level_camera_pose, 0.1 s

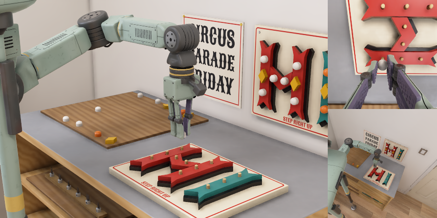R 43 458 1279, 0 100 0, -80 0 -61, 19. Base. Camera 556, 0 30 95, 100 1 0
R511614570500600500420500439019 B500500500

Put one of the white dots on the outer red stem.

R511618570500600500420500439010
